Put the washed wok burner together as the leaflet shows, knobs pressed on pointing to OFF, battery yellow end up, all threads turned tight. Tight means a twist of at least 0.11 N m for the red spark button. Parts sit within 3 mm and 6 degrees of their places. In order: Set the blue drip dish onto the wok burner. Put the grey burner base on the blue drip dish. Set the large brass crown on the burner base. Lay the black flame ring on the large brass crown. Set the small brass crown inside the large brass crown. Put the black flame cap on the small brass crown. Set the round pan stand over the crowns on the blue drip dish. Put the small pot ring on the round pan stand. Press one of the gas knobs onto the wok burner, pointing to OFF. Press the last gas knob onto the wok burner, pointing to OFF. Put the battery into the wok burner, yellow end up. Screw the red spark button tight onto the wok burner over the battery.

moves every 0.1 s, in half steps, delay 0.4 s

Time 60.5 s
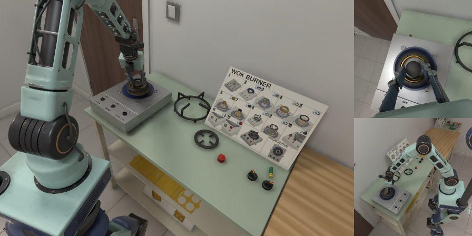C544 R461654473505594535599500485049e441528387

hold
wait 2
R502478500500502500500
R510460500498506500520
R543462498498514502500
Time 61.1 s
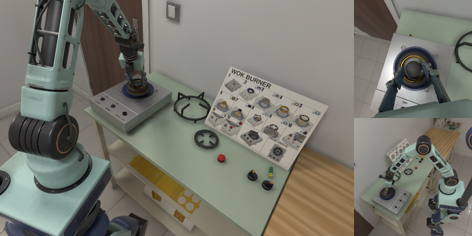C544 R461654473505594535599500484056e441528387

R578476498498524502500
R594494497498526502500
R598504496498524500500
R598510498498522500500
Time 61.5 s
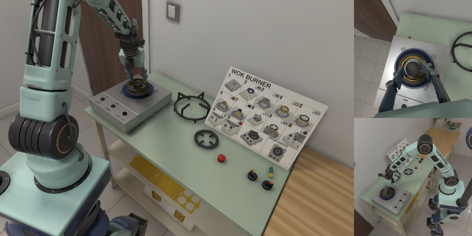C544 R463649473506594534598500481061e440527385

R598514496498522502500
R598516498498522502500e529530528
R596516498498522500500
R592520497498522500500
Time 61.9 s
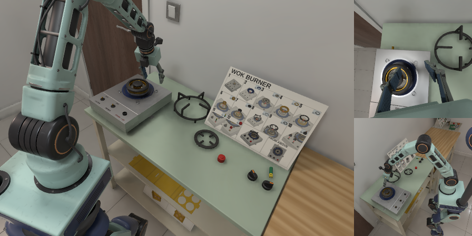C544 R486648472512595530592500461076e447530387

R588524496498522500500
R567528499498518500500
R541528500500514500500
R518516499
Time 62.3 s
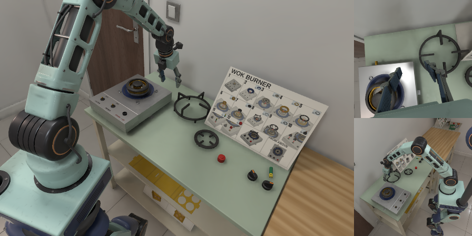C544 R507652472516595526584501446076e454537393

R506504499
R500500500
hold
hold
